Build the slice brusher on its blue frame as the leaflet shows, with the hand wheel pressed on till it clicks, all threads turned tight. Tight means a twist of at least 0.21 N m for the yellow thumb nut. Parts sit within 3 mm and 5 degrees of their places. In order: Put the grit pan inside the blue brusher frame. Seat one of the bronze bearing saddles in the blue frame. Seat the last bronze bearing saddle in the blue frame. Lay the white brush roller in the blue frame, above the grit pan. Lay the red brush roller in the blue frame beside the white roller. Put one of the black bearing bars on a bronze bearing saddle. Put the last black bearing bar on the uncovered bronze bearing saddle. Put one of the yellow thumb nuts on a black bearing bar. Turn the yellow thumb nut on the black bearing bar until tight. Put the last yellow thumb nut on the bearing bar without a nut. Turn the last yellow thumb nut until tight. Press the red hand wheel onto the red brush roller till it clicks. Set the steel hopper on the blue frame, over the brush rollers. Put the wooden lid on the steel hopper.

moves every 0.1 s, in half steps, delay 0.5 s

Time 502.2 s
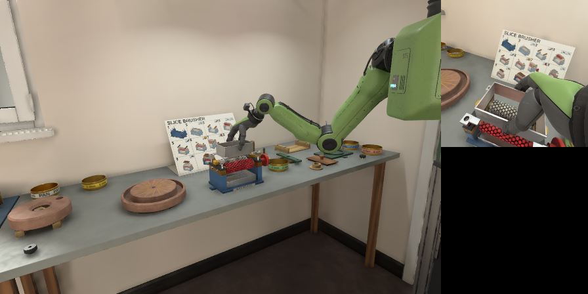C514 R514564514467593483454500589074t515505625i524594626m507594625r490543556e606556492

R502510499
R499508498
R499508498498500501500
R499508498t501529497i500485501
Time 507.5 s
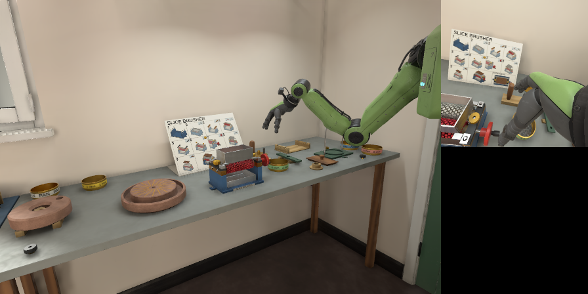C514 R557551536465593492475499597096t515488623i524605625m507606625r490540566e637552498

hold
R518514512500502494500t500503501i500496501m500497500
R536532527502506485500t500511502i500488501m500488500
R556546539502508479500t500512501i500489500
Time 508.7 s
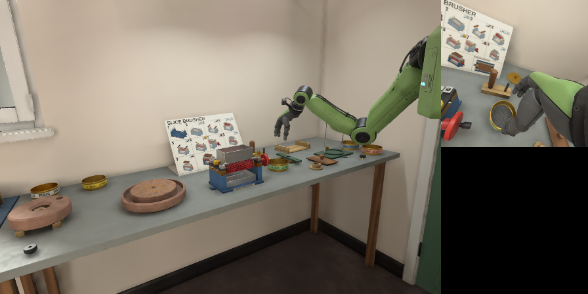C514 R574563546484599496483501599068t515505624i524588625m507588626r490540566e646552503

R591524544505510472500t500503500i500498500m500498500r500500501
R591520544505512472500t500516498i499493499m500494498r500500498
R593516543505512472500t500502500i500498500m500498500r500500499
R594514541505512472500t500510498i499493499m500493499r500500498
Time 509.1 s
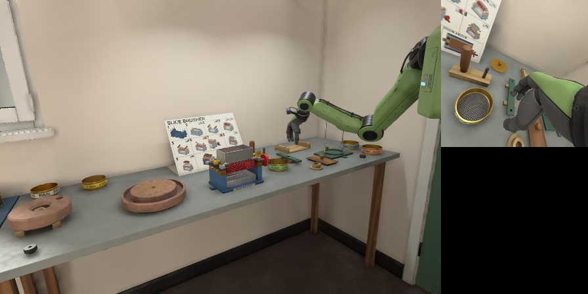C514 R592571555504600499491501600051t515514624i524580625m506580625r490540566e657551509

R592516539505510472500t500494501i500502501m500502501r500500501
R577524533502508477500
R560534523499506482500
R534538511497504490500
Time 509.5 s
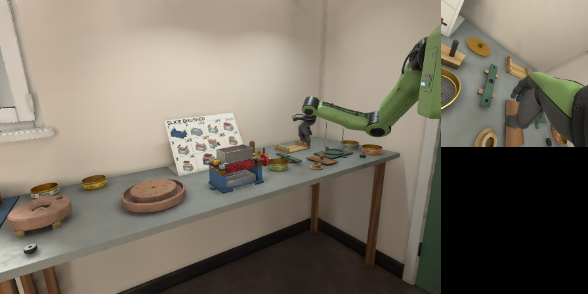C514 R611576564523597501499499600035t515524624i523574625m506574624r490541565e667548514

R513536503495502497500
R501524498
hold
R499502498
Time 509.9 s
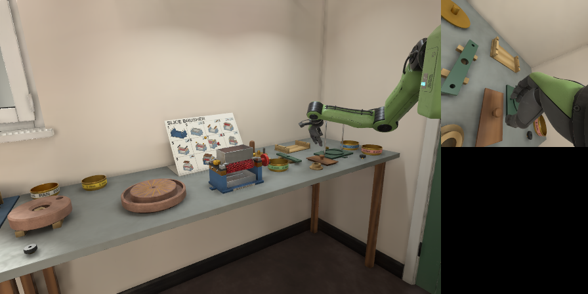C514 R630581572541591500505497600040t515519624i523575626m506575625r490540566e677544517

hold
hold
hold
hold
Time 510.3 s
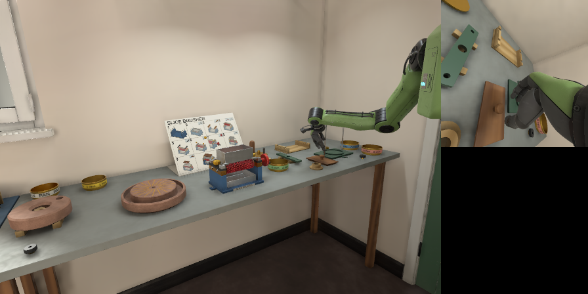C514 R632586572543590498506499600041t515519624i523575626m506575625r490541566e677545516

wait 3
R499518502501500502500
R499536504499498504500
R501544504500498506500
R502540501500498506500
R501534498500498506500
R501526498
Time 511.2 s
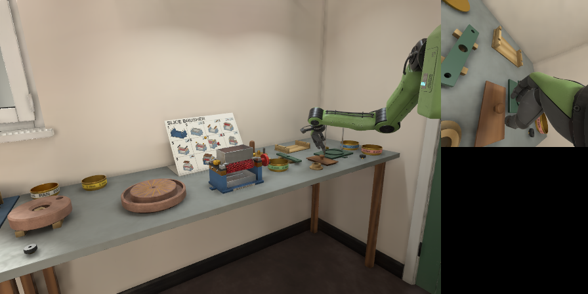C514 R632588572542591498506499600041t515519624i523575626m506575625r490541566e677545516

hold
R500504500501500502500
hold
hold
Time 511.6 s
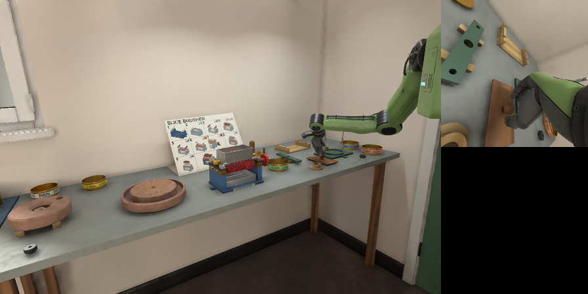C514 R632595573539592498505500600041t515519624i523575626m506575625r490541566e678547514

Rt500505500i500495500m500496500
Rt500506500i500494500m500495500
Ri500494500m500495500
Rt500505500i500493500m500495500
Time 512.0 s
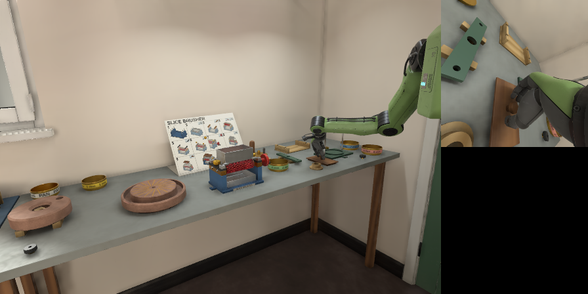C514 R632598573537593498505500600041t515519624i523575626m506575625r490541566e678547513

Rt500504500i500494500m500495500
Rt500504500i500493500m500495500
Rt499504500i500493500m500495500
Rt499505500i500498499m500495500
Rt500501500i500497499m500499500
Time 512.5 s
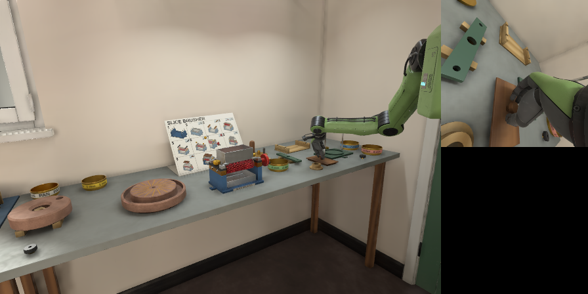C514 R632598573537593498505500600031t515524624i523569626m506571625r490541566e679547513

Rt501507498i499495499m500498499r500500499
Rt502514496i499492498m500495497r500500497
hold
Rt501514496i499492497m499493497r500500497
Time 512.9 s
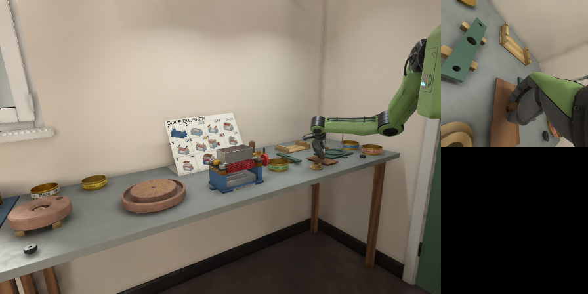C514 R632598573537593498505500600021t515528625i524562626m506565625r490541566e679547513

Rr500500497
Rt502514496
Rr500500497
Ri498492498m500492498
R500496500t502515496r500501497
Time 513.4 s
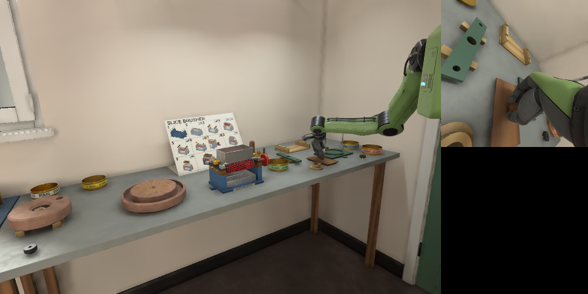C514 R632598573537593498505500600018t515529624i524560626m506564625r490541563e679547513

R500480500501500498500m500492497
R500460500503500495500r500501498
R498434499504502493500t502516495r500501498
R495416495502502491500
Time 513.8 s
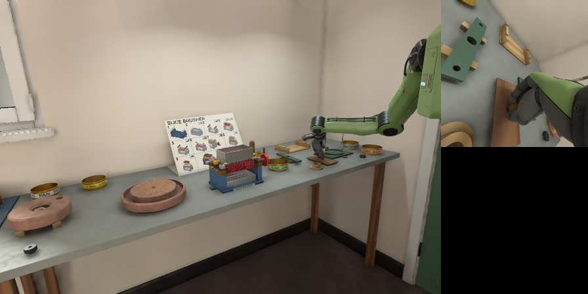C514 R632598573537593498505500600017t515530624i524560625m506564625r490541560e678547513

R472412489498494492500t501518495i499492497m500491497r500501499
R450422483495482497500
R429440476492472502500m500491496
R419454470491466505500m500490496
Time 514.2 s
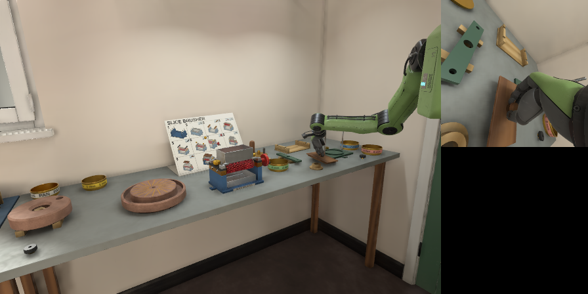C514 R632591573540592500505498600016t516530624i524559626m506563625r490542557e679546515

R415460469489464505500
R413460470491462505500
R415456469493462504500
R416454467493462506500
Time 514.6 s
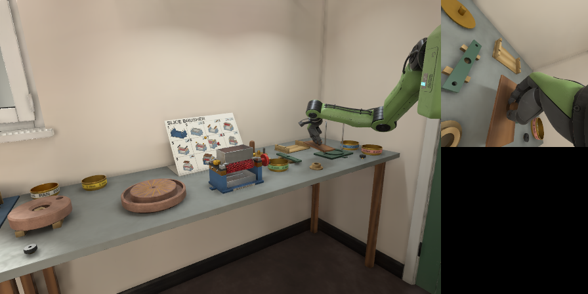C514 R625576570542591501497500600015t516531624i524558625m506564626r490543556e675543518

R418450466495462505500
R419448468497462505500
R421444470502462506500
R425440467504462507500
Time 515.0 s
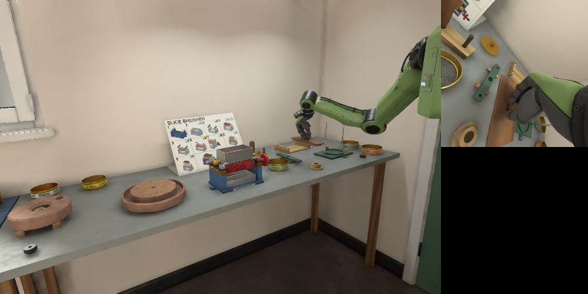C514 R605566564538592506468507594015t516530624i524558625m506564625r490543556e661546516

R428436466504462507500
R433436468505464505500
R445444472505470505500
R459456478505476505500
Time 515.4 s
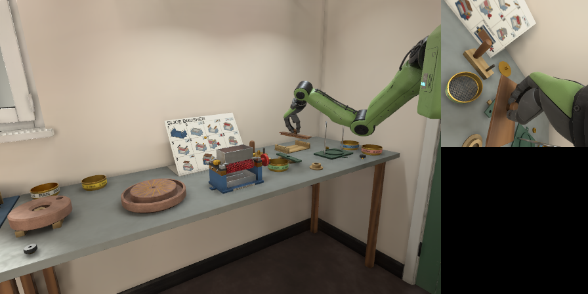C514 R590557559533594513446507584015t516530624i524558625m506564625r490543556e651546513

R475474486
hold
R499498498500500500500
R500500500
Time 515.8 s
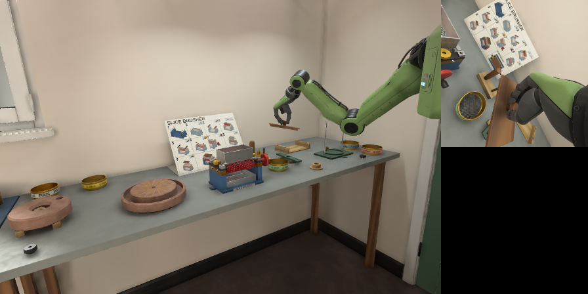C514 R575543552523594525424501565015t516530624i524558625m506564625r490543556e636543510

B500500501
B500500509
B500500524
B500500542
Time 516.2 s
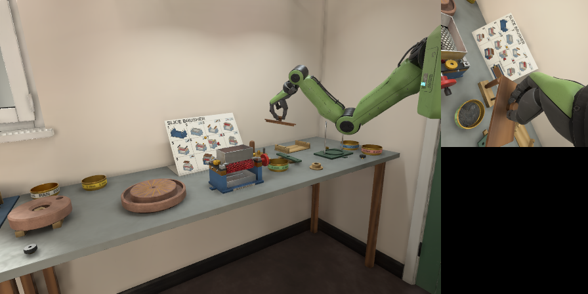C514 R571540551520594527421500561015t516530624i524558625m506564625r490543556e633542509

R497500497 B500500557
R497498497500498500500t500517495 B500500566
R497498497 B500500571
R499498498 B500500570
B499500565
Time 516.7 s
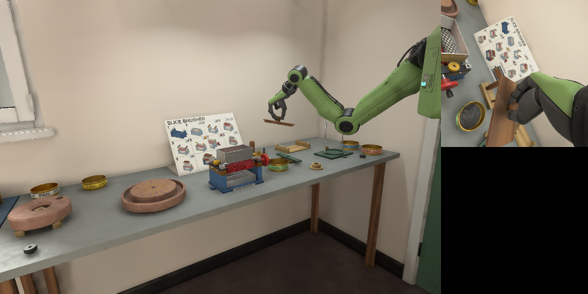C514 R566540547519594528418499557015t516530624i524558625m506563625r490543556e627542506

B499500554
B499500541
R502498501 B499500524
hold
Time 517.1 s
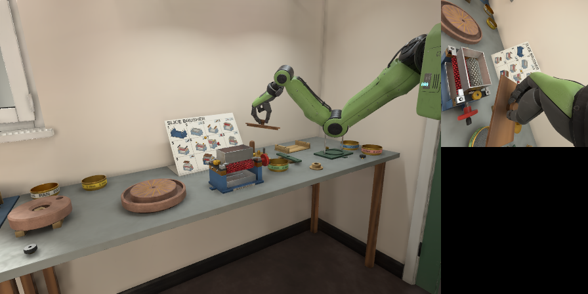C514 R541540524513594532408499540015t516530624i524558625m506564625r490543556e609542496

R503498503500502500500
hold
R500500500500500500500
R499500498t499517494i498494498m500489495
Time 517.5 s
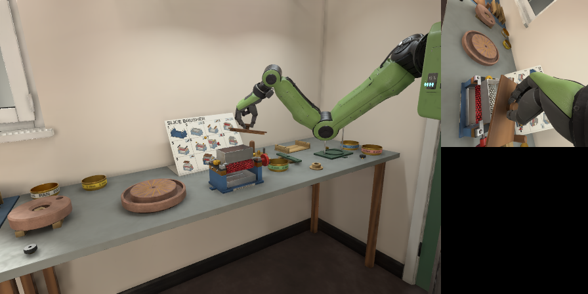C514 R526540506509594533404500527015t516530624i524558625m506564625r490543556e600542489

hold
hold
hold
R488512508503494497500
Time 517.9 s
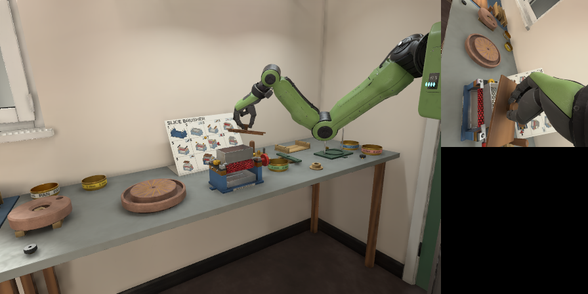C514 R526540505509594533404500527015t516530624i524558625m506564625r490543556e599542489

R473524516509486494500
R462536521510480491500
R461542523512478491500
R463544523512478491500
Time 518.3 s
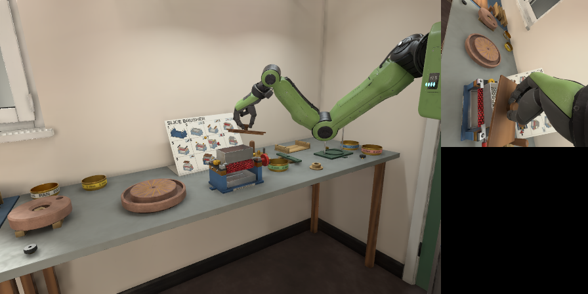C514 R526540504509594533404500527015t515530624i524558625m506564625r490543556e599542489

R470540521510480491500
R477530515509486494500
R484522511507490496500
R491512505503494497500
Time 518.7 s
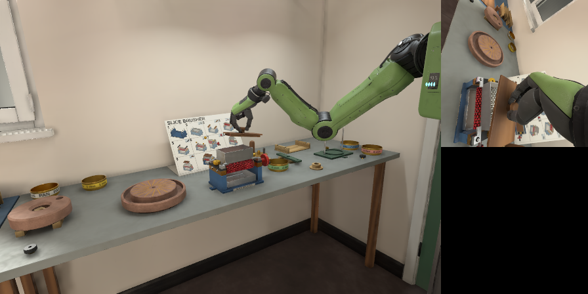C514 R521544507510592538402503519015t515530624i524558625m506564625r490543556e598542488

hold
R500500500
R500498500501500502500
hold
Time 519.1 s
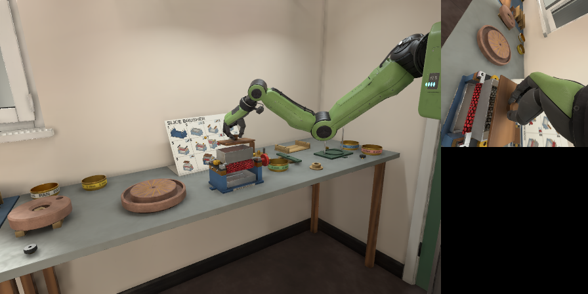C514 R515553512510588546401509506015t515530624i524558625m506564625r490543556e597542487

hold
R502500499
R501502498
R499504498499502502500
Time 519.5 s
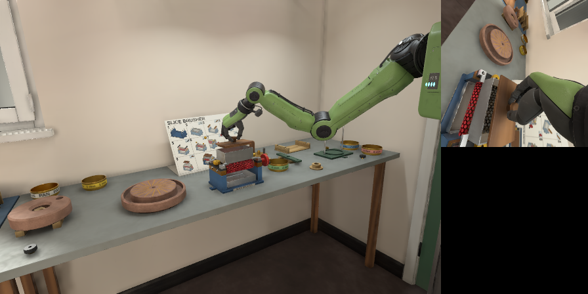C514 R514554513510587548401510503015t515530624i524558625m506564625r490543556e597542487

R499506498
R499508498
R499510498
R500510500
R500510500
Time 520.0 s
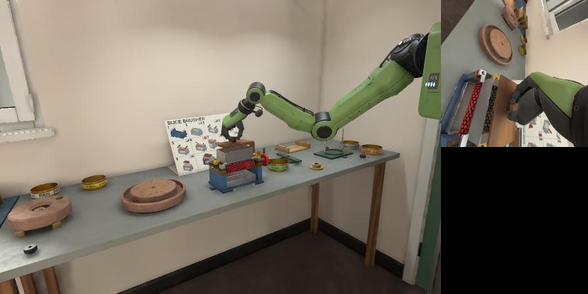C514 R514555513510587548400509504015t515530624i524558625m506564625r490543556e597542487

R500510500
R499510498
R499510498t501517495
R501510498
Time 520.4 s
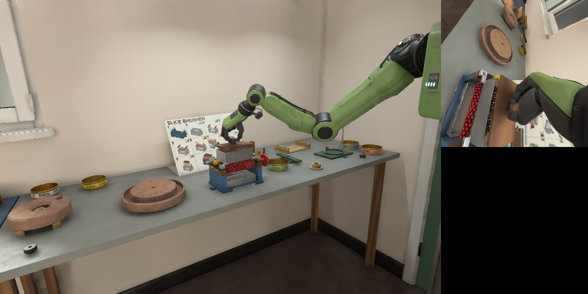C514 R513557513509588547400508504015t515530624i524558625m506564625r490543556e598543487

R502508499498502501500
R500506500
R500504500500500500500
hold
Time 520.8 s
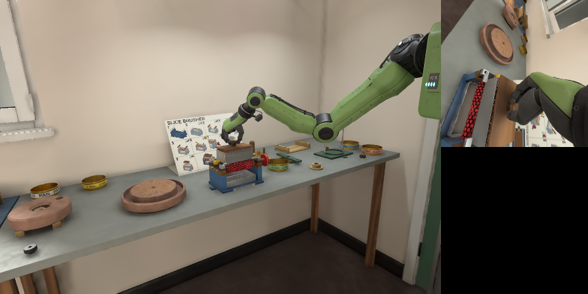C514 R513559513509588547400508504015t515530624i524558625m506563625r490543556e599543487

hold
Rt501509498i499497499m500494498
Rt501500500i500501500m500499500
Rt500499500i500502500m500501500
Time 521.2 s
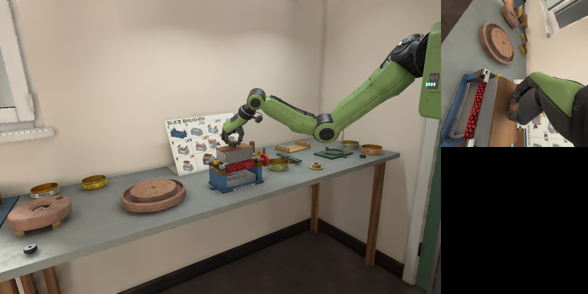C514 R514560513509588547400508505015t515530624i524558625m506563625r490543556e599544486

Rt500498500i500503500m500503500
Rt500497500i500504500m500504500
Rt500493500i501513501m500508500r500499502
Rt500490500i501521500m500511500r500498506
Ri500523500m500507500r500498508
R498502501i500520499r500498506
Ri500513500r500499504
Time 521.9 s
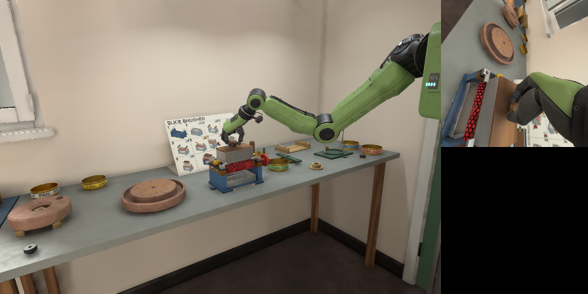C514 R514560513509588547400508504019t515528625i524559625m506566625r490543556e599544486

Rr500500503
Ri501504501
Ri501502501
Ri501500501
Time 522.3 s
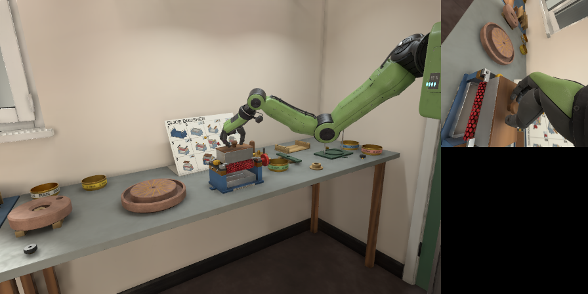C514 R514560513509588547400508504041t515519625i523574625m506576625r490541561e599544486

Ri501498501
Ri501497500
R500496500i502496500
R499482496i502495500
R502462491
R509444487i499497500
R526436482
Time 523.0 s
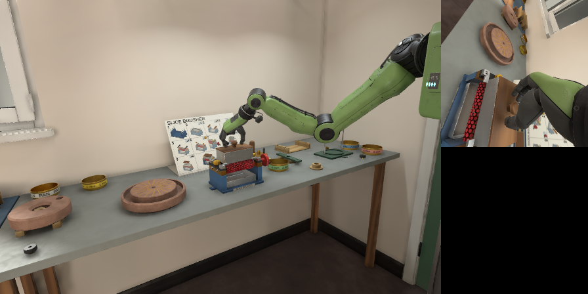C514 R513560513508588547400507504047t515517625i523582625m506576625r490540566e599544486

R548438477502502499500
R565448472
R571456470501502498500
R565464474501502498500
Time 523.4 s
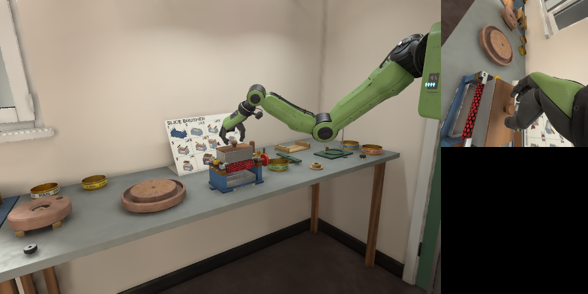C514 R514555511509588547400508504045t515517625i525578625m506576625r490540566e598543486

R556472478
R540482487502502499500
hold
R504500499
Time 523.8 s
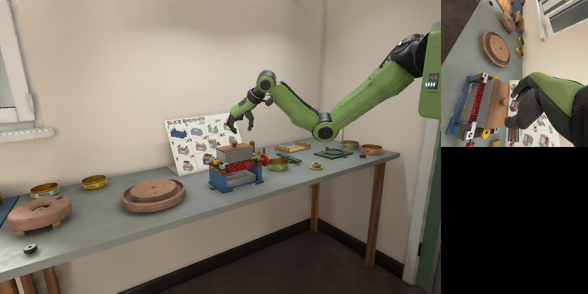C514 R526542505509587548400508505044t515517625i524576625m506576625r490540566e600543488

R500500500499500498500
R499500498
hold
hold
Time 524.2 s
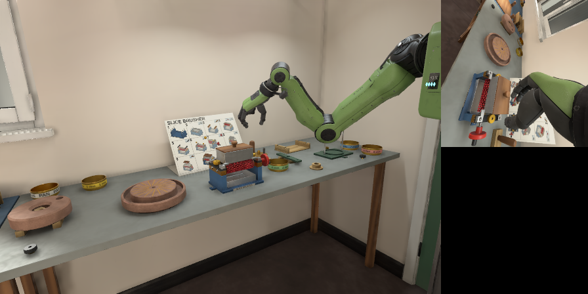C514 R534538502510587549400508506044t515517625i524576625m506576625r490540566e602545488

hold
hold
hold
hold
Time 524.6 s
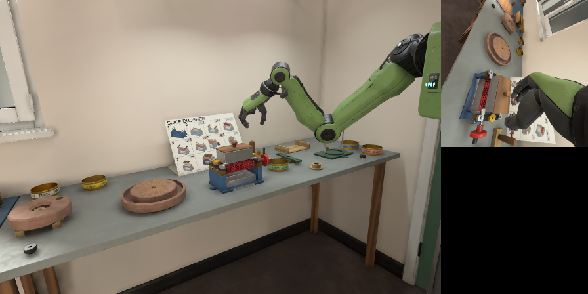C514 R534538502510587548401509506044t515517625i524576625m506576625r490540566e602545488

R500500500
hold
hold
hold
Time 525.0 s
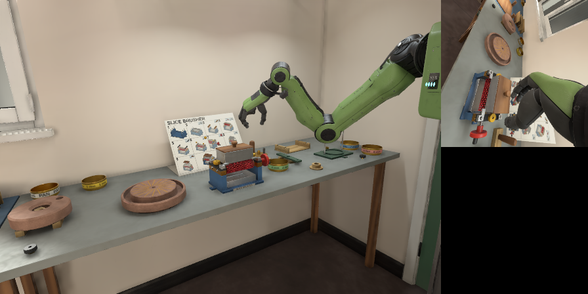C514 R534538502510587548401509506044t515517625i524576625m506576625r490540566e602545488

hold
hold
hold
hold
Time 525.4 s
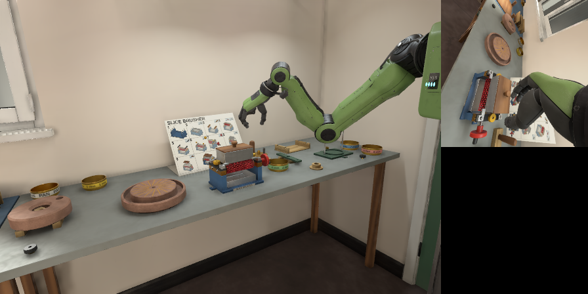C514 R534538502510587548401509506044t515517625i524576625m506576625r490540566e602545488

done
